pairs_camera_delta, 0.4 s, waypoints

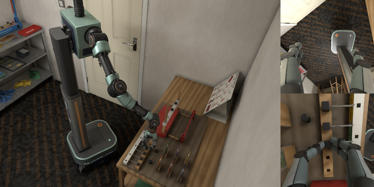R 52 374 1507, -17 86 47, -89 -34 30, 13, tips 0 -14 145, 12 16 146, -12 16 147. L -405 -310 2048, -7 72 69, 49 63 -60, 126, tips 0 75 145, 12 -74 147, -12 -74 147. Base. Camera 1329, 5 -75 -66

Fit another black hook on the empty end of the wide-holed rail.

R: position x=-1 y=-52 z=-12 rotation rx=-0.2 ry=-4.3 rz=-0.5 grip=-13 thumb thumb_x=+0 thumb_y=+9 thumb_z=-4 index index_x=+0 index_y=-9 index_z=-3 middle middle_x=+0 middle_y=-9 middle_z=-4 | base forward=+0 left=+0 turn_left=+0.0
